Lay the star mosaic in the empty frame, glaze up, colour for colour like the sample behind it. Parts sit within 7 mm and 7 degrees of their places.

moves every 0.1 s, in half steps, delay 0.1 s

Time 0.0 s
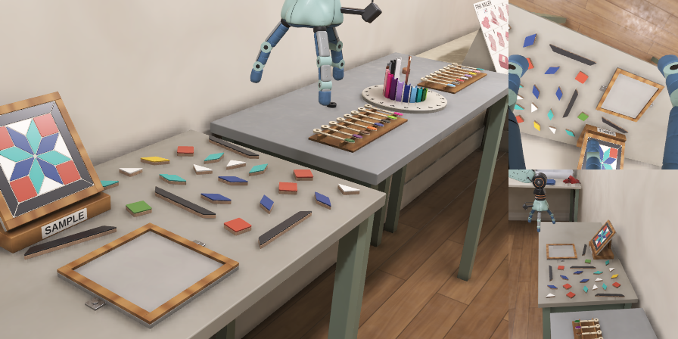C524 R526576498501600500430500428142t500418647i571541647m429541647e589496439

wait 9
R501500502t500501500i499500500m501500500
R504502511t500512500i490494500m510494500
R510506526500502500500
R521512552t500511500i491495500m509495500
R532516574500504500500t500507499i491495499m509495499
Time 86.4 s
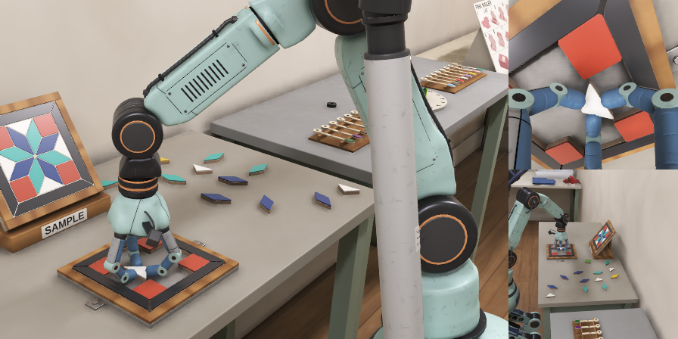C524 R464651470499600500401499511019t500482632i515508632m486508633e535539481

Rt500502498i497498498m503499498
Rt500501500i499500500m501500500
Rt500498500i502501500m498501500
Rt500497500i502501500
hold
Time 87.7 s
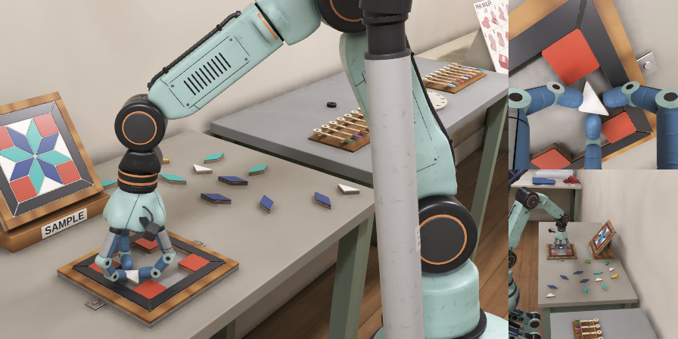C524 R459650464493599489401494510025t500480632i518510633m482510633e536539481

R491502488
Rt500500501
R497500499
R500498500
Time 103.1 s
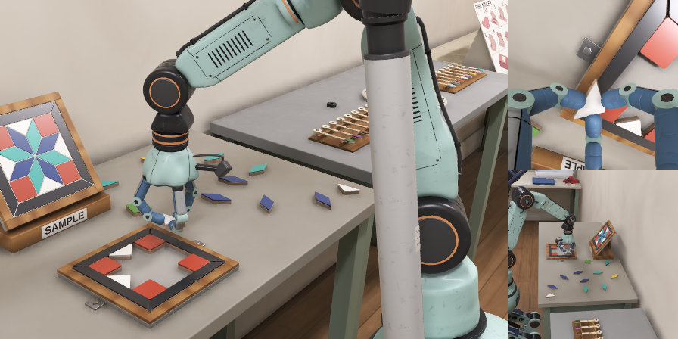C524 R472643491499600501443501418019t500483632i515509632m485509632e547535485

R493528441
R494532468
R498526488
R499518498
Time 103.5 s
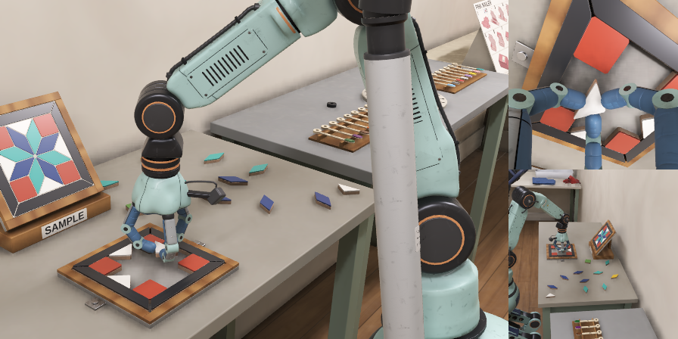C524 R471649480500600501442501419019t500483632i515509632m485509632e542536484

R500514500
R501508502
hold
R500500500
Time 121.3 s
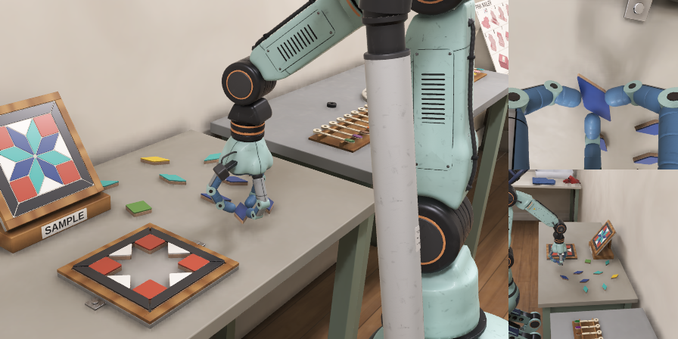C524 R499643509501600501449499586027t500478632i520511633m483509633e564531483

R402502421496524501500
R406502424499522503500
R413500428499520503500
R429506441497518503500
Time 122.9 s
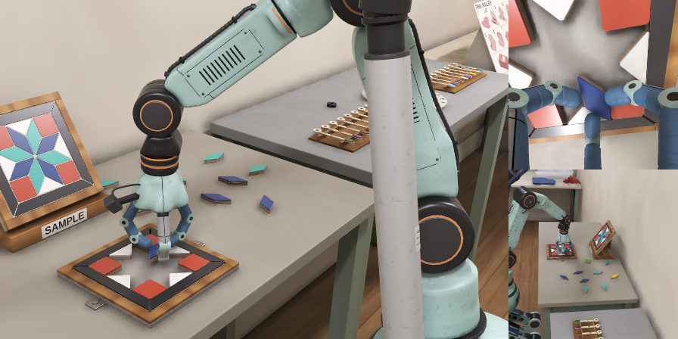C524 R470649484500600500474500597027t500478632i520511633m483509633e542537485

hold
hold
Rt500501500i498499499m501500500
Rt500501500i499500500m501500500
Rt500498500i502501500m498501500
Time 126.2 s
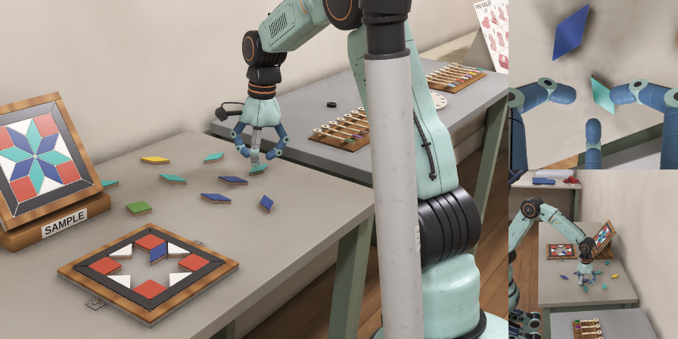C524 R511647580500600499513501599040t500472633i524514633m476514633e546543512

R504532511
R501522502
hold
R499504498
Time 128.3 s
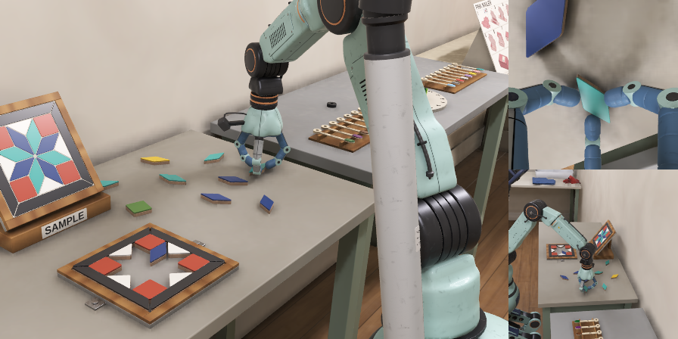C524 R512652581500600500514500599028t500476632i519511632m481510632e545545514

R500486500
R497476493i498498499
R492464479500502500500
R483466455500504500500
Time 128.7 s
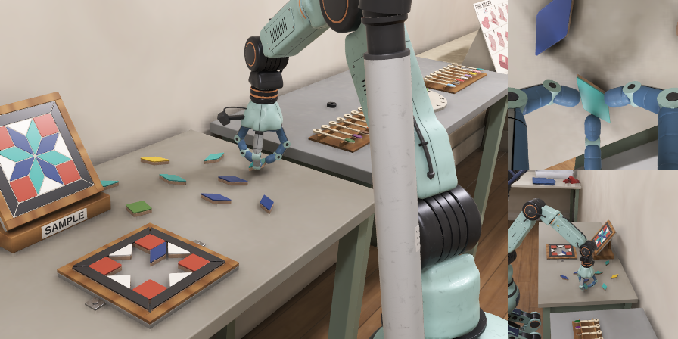C524 R510645578500600500515500599028t500476632i519510632m482510632e547543511

R473476427500506500500
R465488406500510500500
R463496394498512501500m502500500
R461500389498512501500
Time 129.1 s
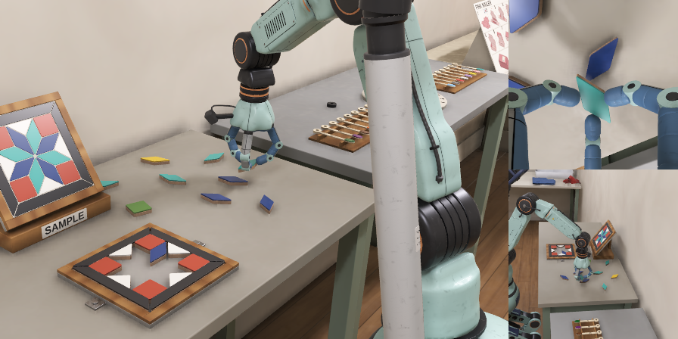C524 R504643560500600501521499598028t500476632i519510633m482510632e550537499

R458500388498512501500
R458500386498512501500i497498498m502500499
R459500385498510501500t500501500
R460500387498510501500
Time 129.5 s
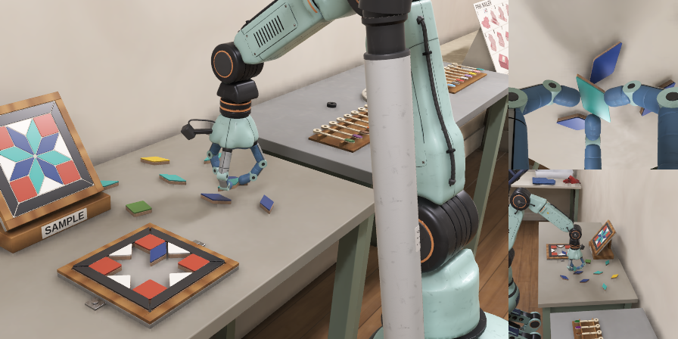C524 R496643536500600501529499596028t500476632i519510633m482510632e554534489

R458500388498512501500
R458502388498512501500
R458500388498512501500
R458500386496512501500
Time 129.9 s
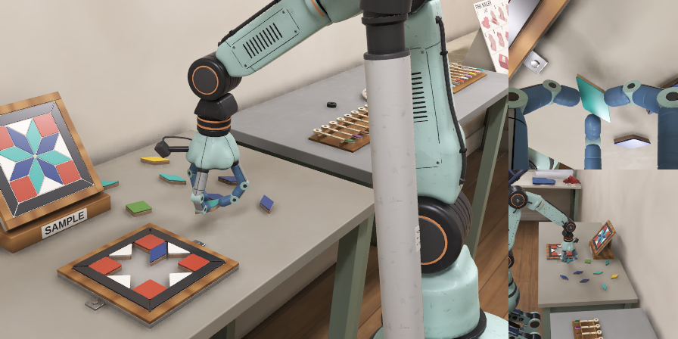C524 R487643511500600502537499593028t500476632i519510632m482510632e556533486

R458500386496512501500
R459502389497512499500
R461502399497510499500
R467506418498508501500
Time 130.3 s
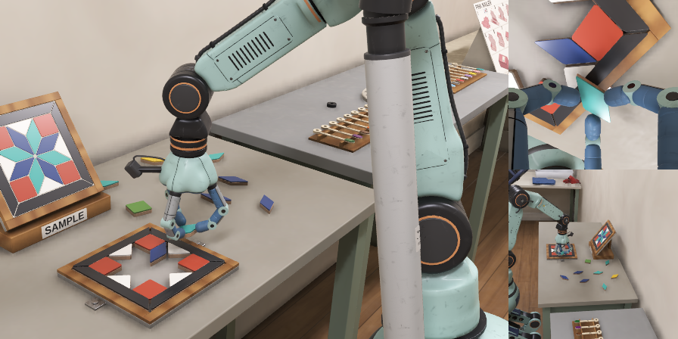C524 R478643487500600501545499589028t500476632i519510632m482510632e552533485

R480514446498506501500
R489514470
R493508488
hold
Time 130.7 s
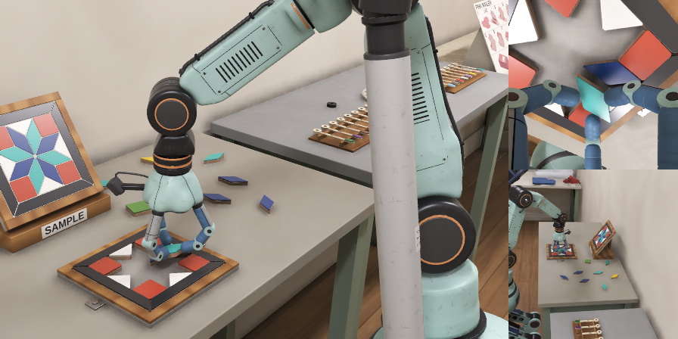C524 R476646479500600501547499588028t500476632i519510632m482510632e548534484

R500500500498500501500
hold
hold
R501504502500504500500
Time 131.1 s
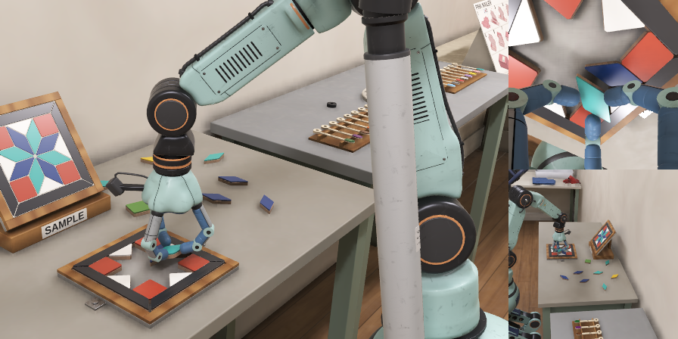C524 R476646479500600500547500588028t500476632i519510632m482510632e548534484

R501508504500506500500
R501512504
R501514502
R501512502m501500500
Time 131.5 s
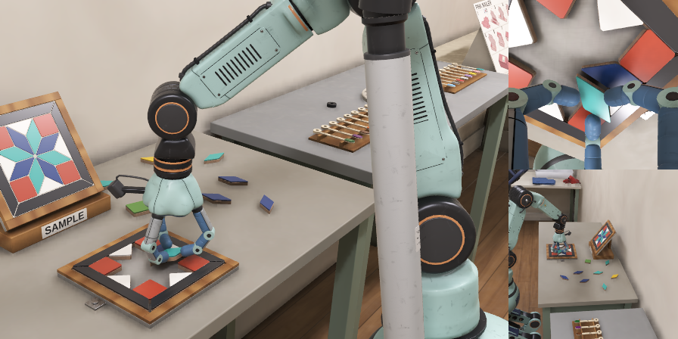C524 R476648480500600500550500587028t500476632i519510632m482510632e547535484

R501508502
R501504502
hold
hold
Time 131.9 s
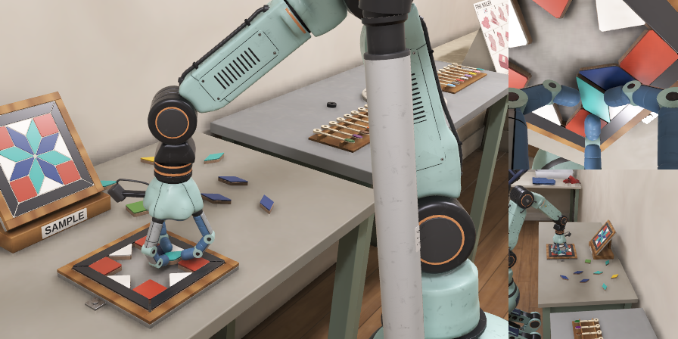C524 R476649480500600500550500587028t500476632i519510632m482510633e547535484

hold
Ri499499500m501500500
Rt500499500i501501500m499501500
Rt500496500i503502500m497502500
Rt500494500i505503500m495503500
Rt500497500m495503500
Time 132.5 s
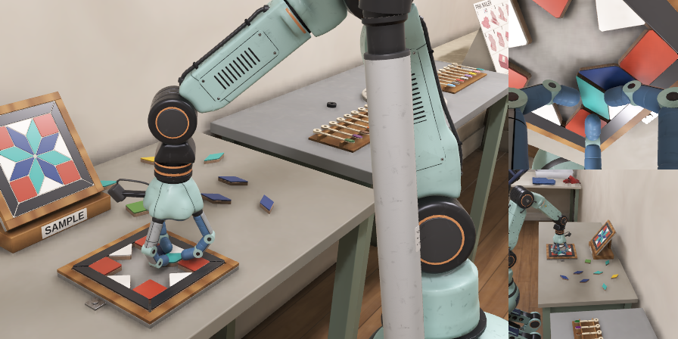C524 R476649480500600500550500587032t500474632i520511632m480511633e547535484

Ri503502500
hold
hold
R500492500
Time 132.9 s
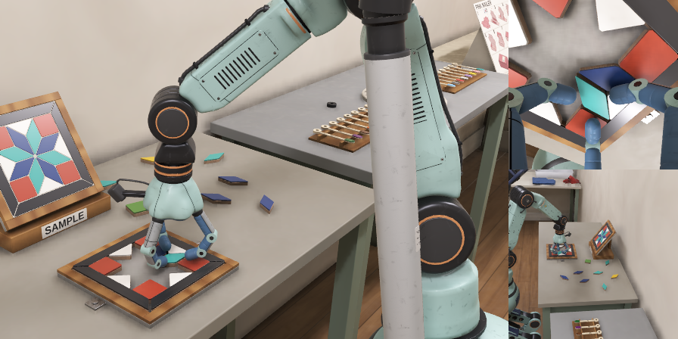C524 R476649480500600500550500587039t500472632i524513632m476513633e547535484

R499484503
R499476515
R497474533
R492482565500498500500
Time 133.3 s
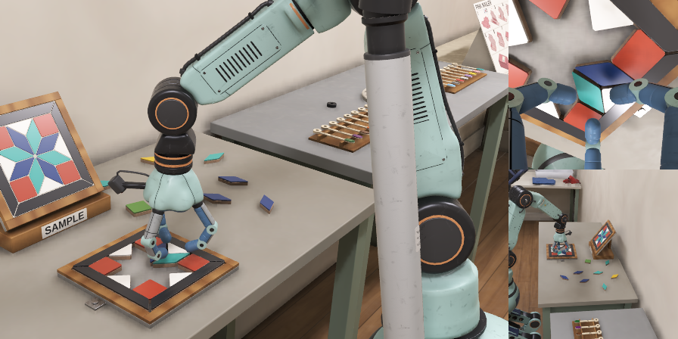C524 R476644483500600500550500587039t500472632i524513632m476513633e549534484

R487494592500496500500
R486498612
R488500622502496499500
R488500622503496501500
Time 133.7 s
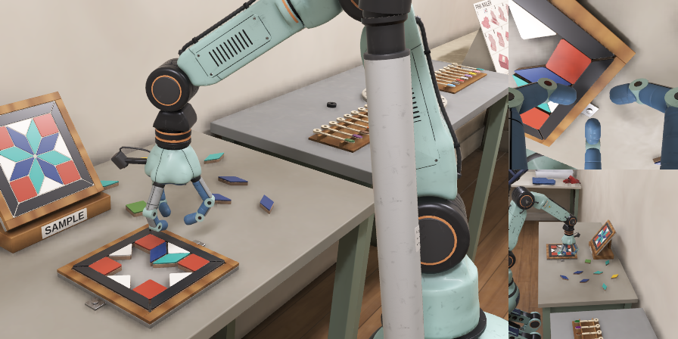C524 R473644506500600499548501588039t500472632i524513632m476513633e545536488

R486500624503496501500
R486500624502496499500
R485500625502496499500
R485500625503496501500
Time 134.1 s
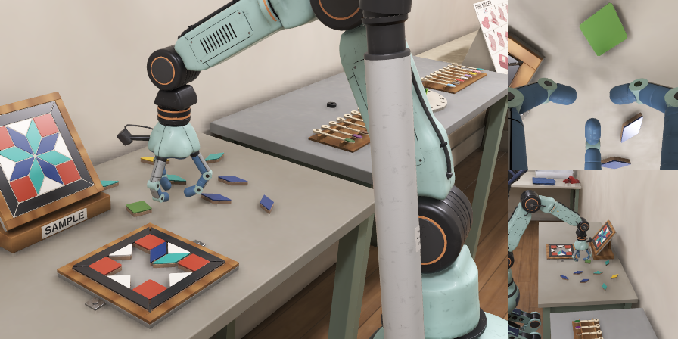C524 R469643534500600499545501589039t500472632i524513632m476513633e538541497

R486500623503496501500
R487504614502496499500
R486512601502496499500
R490526576
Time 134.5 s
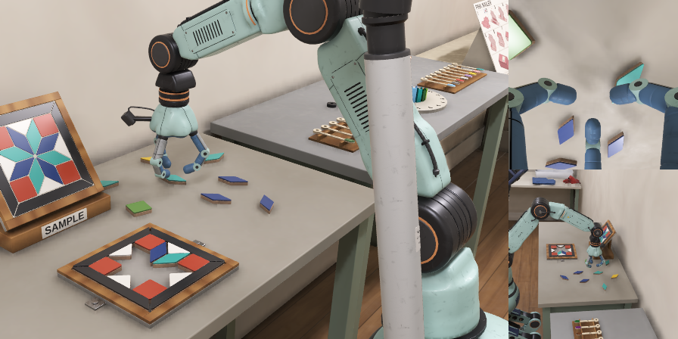C524 R466645558500600499542501591039t500472632i524513632m476513633e530550509

R496536546503498501500
R497536520
R500530504
R500516500
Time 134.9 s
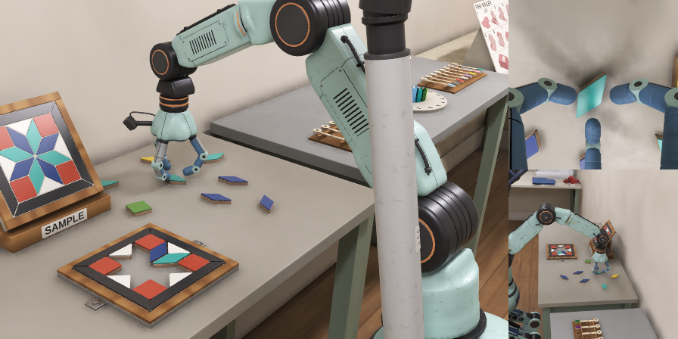C524 R466652565500600500541500591039t500472632i524513632m476513633e527555513

R499504498
hold
hold
Rt500507500i496498500m505498500
hold
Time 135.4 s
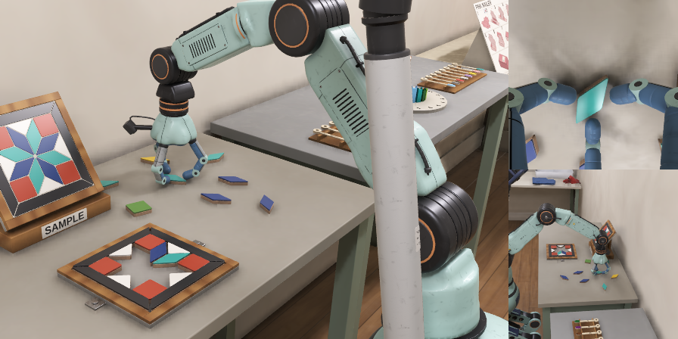C524 R465652565500600500541500591039t500472632i524513632m476513633e527555513

Ri496498500m505498500
Rt500503500i496498500m505497500
Rt500497500i496498500m500499500
Rt500498500i499500500m501499499
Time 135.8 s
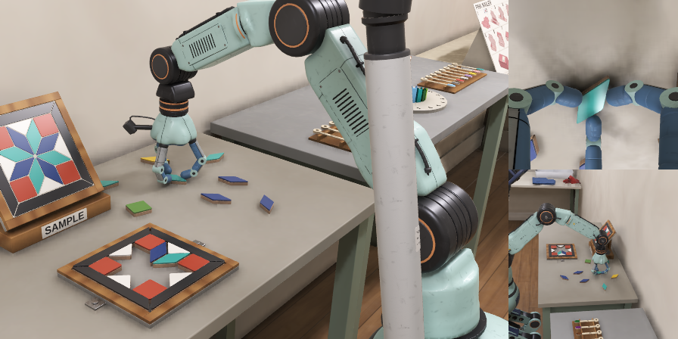C524 R465652565500600500541500591029t500479633i520511633m481512634e527554513

Rt500500498i498499498m503498497
Rt500503499i498499498m504498498
hold
R500498500
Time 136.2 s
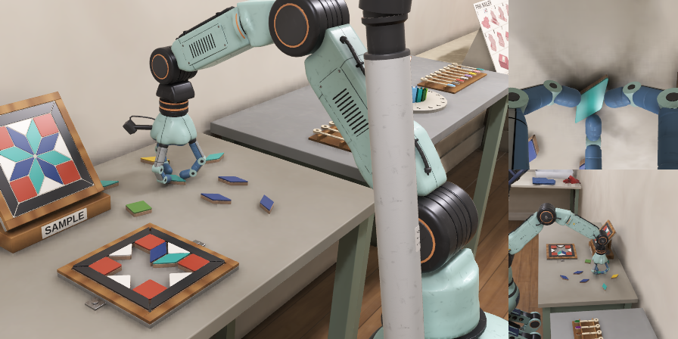C524 R465652565500600500541500591027t500477632i518511632m482511632e527555513

hold
R500496500t500502499m502497499
R500494500
R500488500
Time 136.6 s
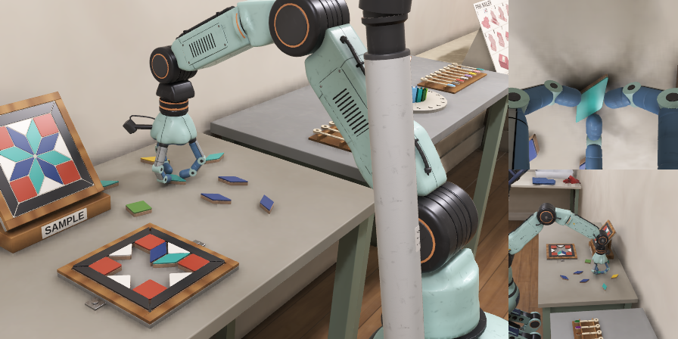C524 R465652565500600500541500591027t500477633i518511632m483511632e527554513

R499482498
R501470485500504500500
R501464468500508500500
R499468439500512500500
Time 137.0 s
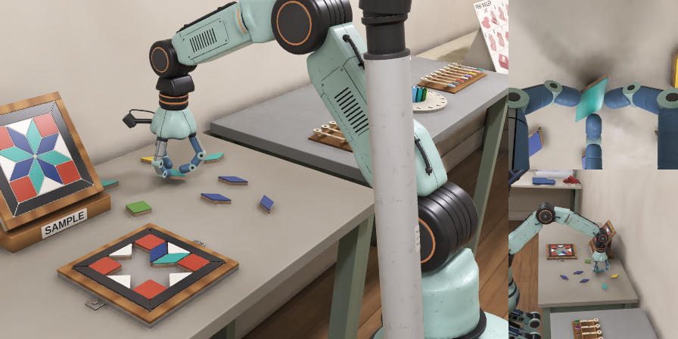C524 R465647562500600500543500590027t500477633i518511632m483511633e529551510

R495482412499518498500
R494492393499522498500
R494498385498524501500
R495500382498524501500i500498500
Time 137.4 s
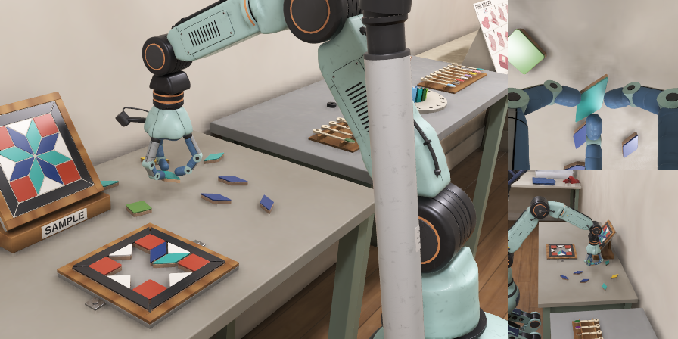C524 R465643543500600501555499583027t500477633i518511632m483511633e534544500

R495500382498524501500
R495500382498526501500
R496500380497526499500
R494500381497526499500
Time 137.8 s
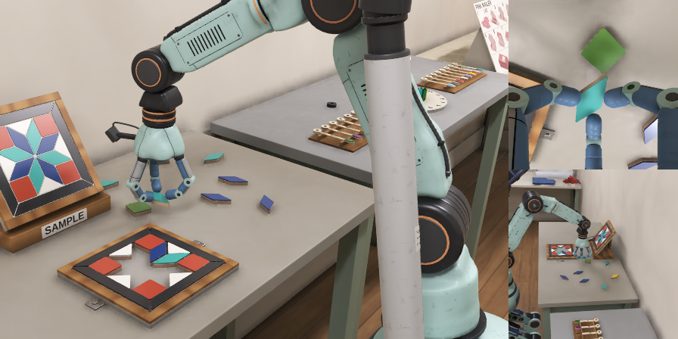C524 R464643517499600501570500571027t500477633i518510632m483511633e538540491

R495502382498524501500
R496500393498522501500
R496502403497522499500
R496510427497516499500
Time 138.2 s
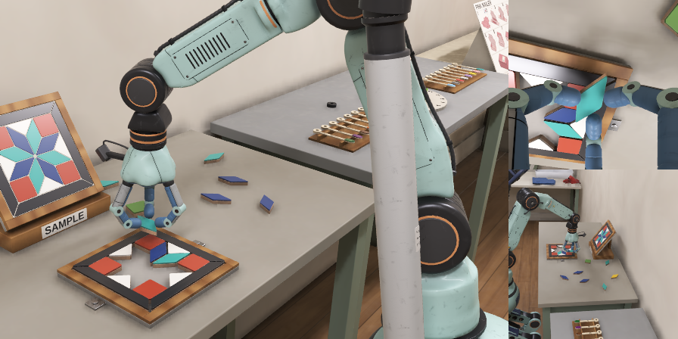C524 R463643492500600501582500558027t500477633i518510632m483511633e539538486

R497518456498510501500
R499512481
R500504496
hold
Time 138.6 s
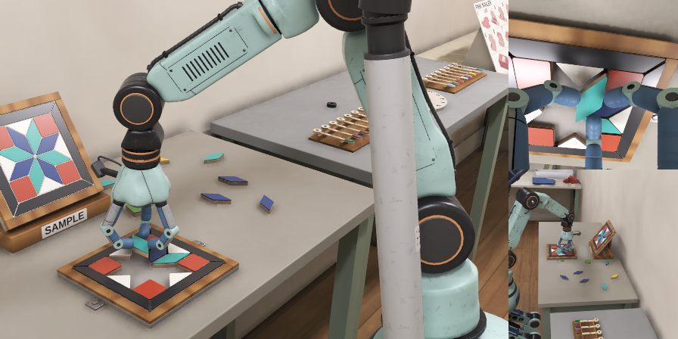C524 R463646484500600500585500552027t500477633i518510632m483511633e538538485

hold
R500504500500502500500
R501508502500504500500t500503498i499500500m501497498
R501510502
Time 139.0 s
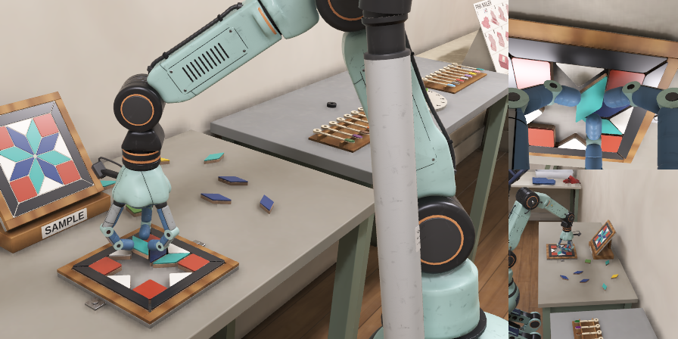C524 R463647484500600500586500551027t500477633i518510632m483511632e538539485

R500512500
R500512500
R501508502
hold
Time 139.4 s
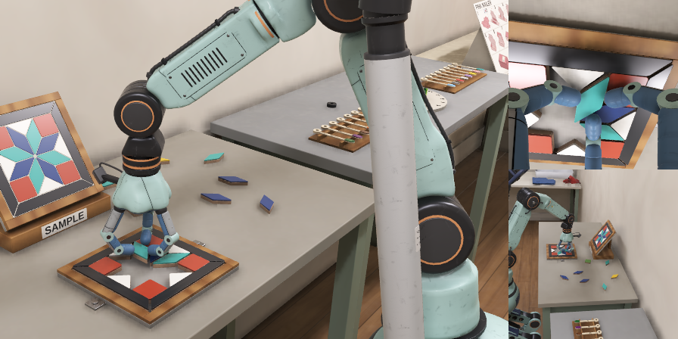C524 R463649484500600500586500551027t500477632i518511633m483510632e537539485

hold
hold
Rt500501499i500499500m500499500
R500502500t500499500i500499500m500500501
Rt500498500i502501500m498501500
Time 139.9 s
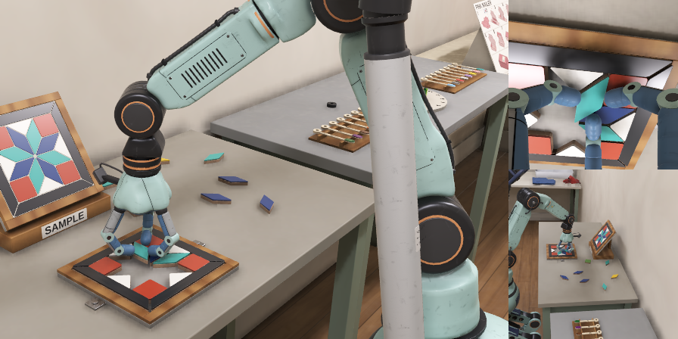C524 R463649484500600500586500551027t500477632i518511633m483510632e537539485

Rt500495500i504503500m496502500
Ri505503500m494503500
Rm495503500
Ri503501500
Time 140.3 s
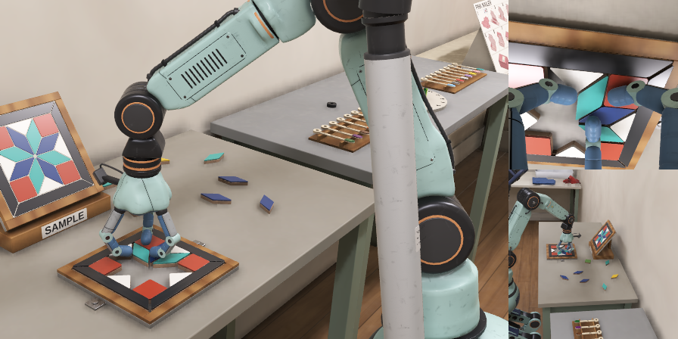C524 R463649484500600500586500551037t500472632i522514633m478513632e537539485

hold
R500496500
R500486500
R503478507500498500500
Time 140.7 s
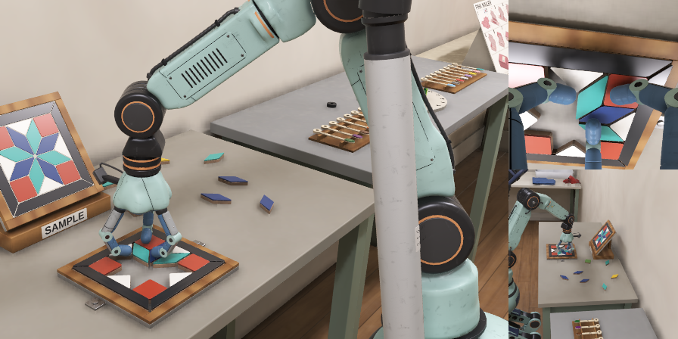C524 R463648484500600500586500551040t500472632i524514633m476514632e537539485

R510472520500494500500
R520476542500486500500
R531488565500478500500
R540496585502472499500
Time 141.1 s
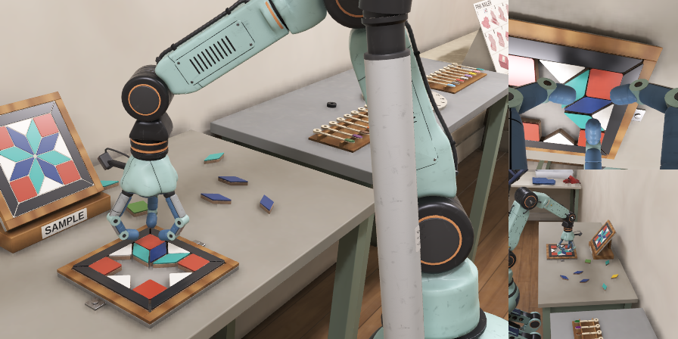C524 R467643493499600500580501559040t500472632i524514633m476514632e543537486

R545500598502468499500
R547500604502466499500
R547500604502466499500
R547500604502464499500
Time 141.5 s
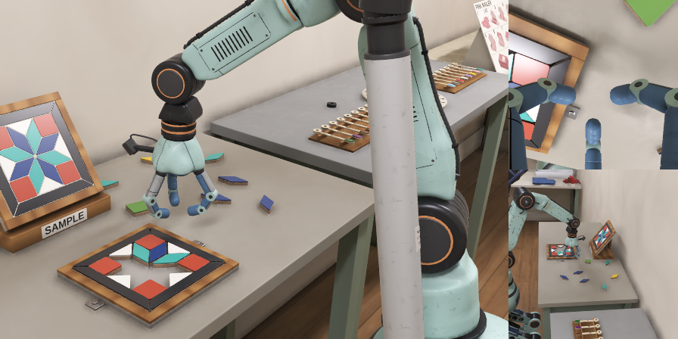C524 R477643515499600500563501577040t500472632i524514633m476514632e547536489

R549500603502464499500
R546502600502466499500
R543506593502468499500
R535518577502474499500
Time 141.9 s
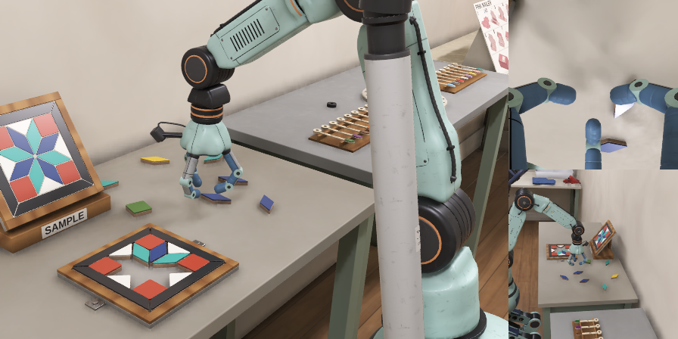C524 R488644539499600499540501592040t500472632i524514633m476514632e548536493

R523532551502484499500
R512538527502492499500
R503534509502496499500
R500524500
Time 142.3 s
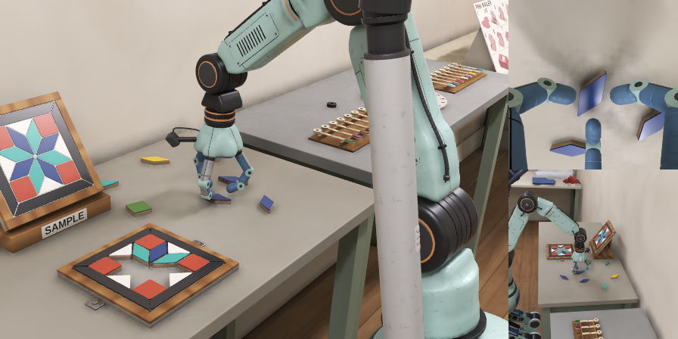C524 R490651544500600500534500594040t500472632i524514633m476514632e545538498

hold
R500502500
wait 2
Rt500507500i496497500m504498500
hold
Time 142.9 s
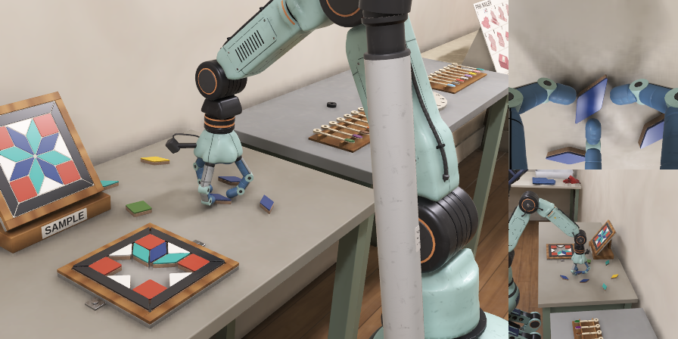C524 R490652544500600500534500594040t500472632i524514633m476514632e544539498

Ri496497500
Rt500503500i495498500m504498500
Rt500502500i495498500m504498500
Rt500498500i499499499m501499500
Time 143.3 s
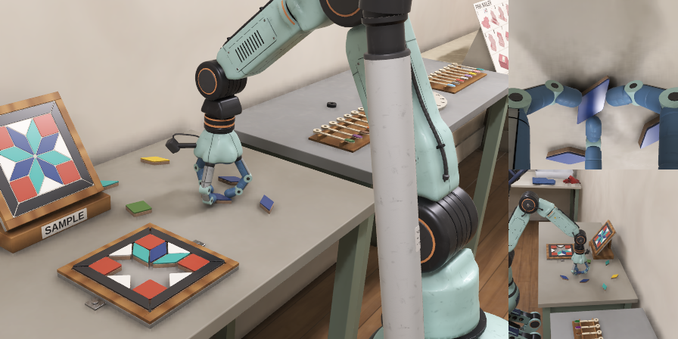C524 R490652544500600500534500594029t500478633i519512633m481512633e544539498

Rt500499499i498498498m502498498
Rm501498498
Rt500503499i498498499m502498499
hold
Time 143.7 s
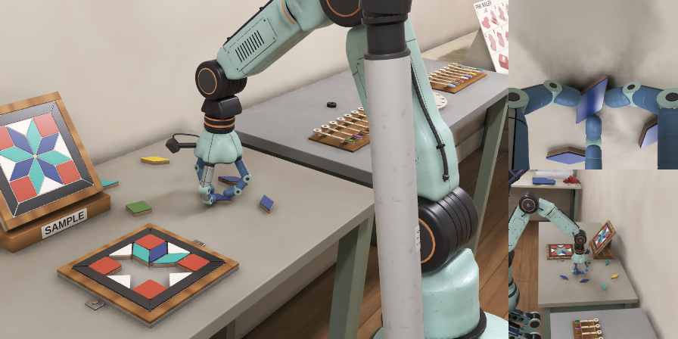C524 R490652544500600500534500594028t500477632i518511632m482511632e544539498

hold
R500498500i498497499
R500496500m501497499
R500496500
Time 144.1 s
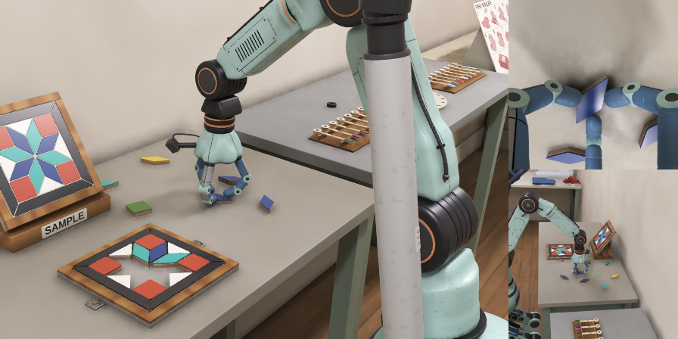C524 R490652544500600500534500594027t500477633i518511633m482511632e545539498

R500492500
R500484500
R499474492
R496464478
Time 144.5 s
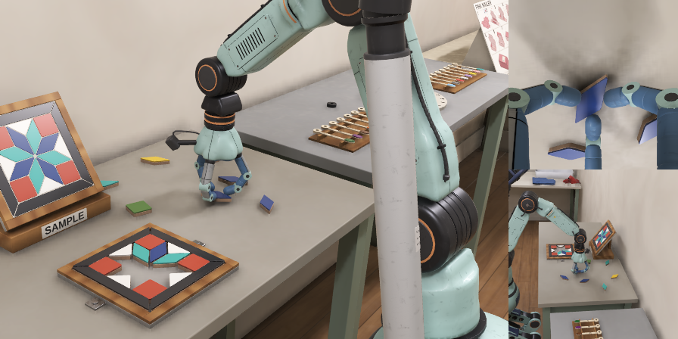C524 R490649544500600500534500594027t500477633i518510633m482511632e546538496

R491466452500498500500
R483476421500496500500
R479488397499494498500
R476496385499494498500
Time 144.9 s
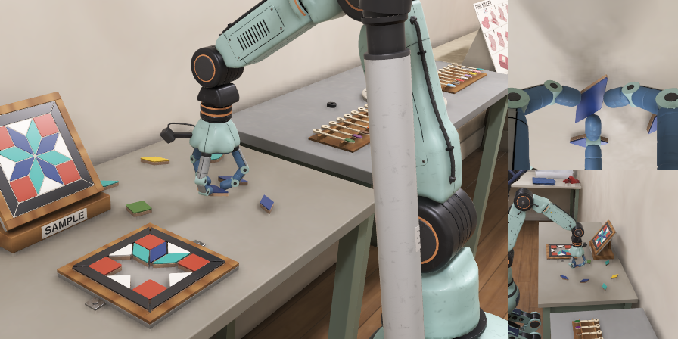C524 R487643531500600501532499595027t500477633i518510633m482511632e551535490

R476500379498494501500
R477502376498496501500
R476500377498496501500
R476500377498494501500
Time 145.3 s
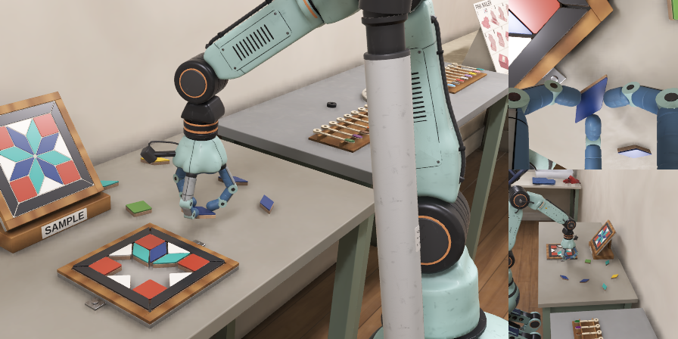C524 R483643505500600501528499596027t500477633i518510633m481511632e554533486

R477502381497494499500
R479502391496496500500
R481506409496496501500
R488514438
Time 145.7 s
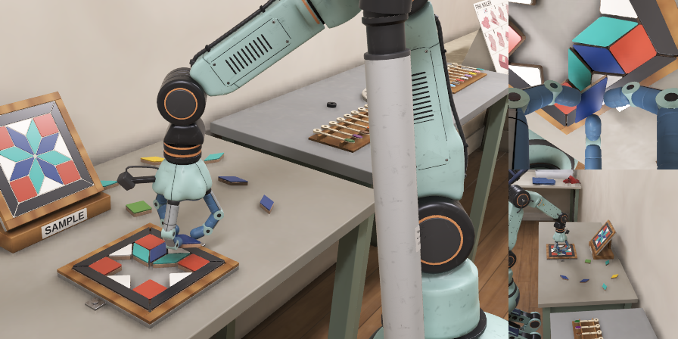C524 R478643478500600501524499597027t500477633i518510633m481511632e551534484

R492516467498498501500
R498510488
hold
hold
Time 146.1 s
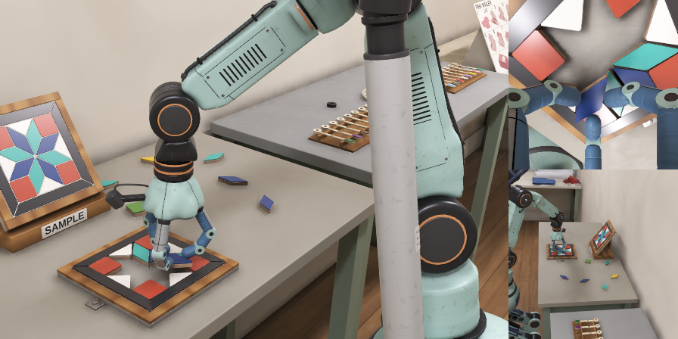C524 R477646474500600500523500597027t500477633i518510633m481511632e549534483

hold
R497502503492504495500
R493504505486508492500
R495506504491506493500
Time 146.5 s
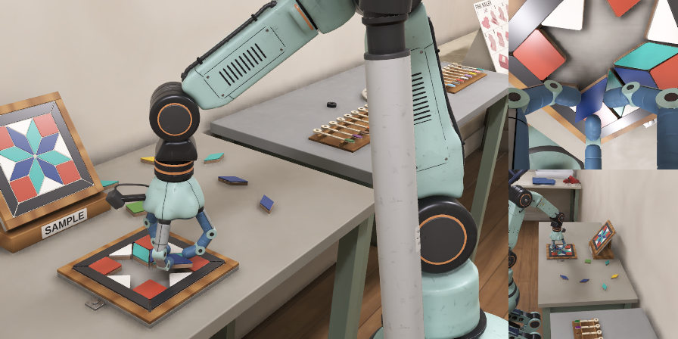C524 R476646474503600495526504596027t500477633i518510633m481511632e547535484

R498506501
R500510500
R500512500
R502508499
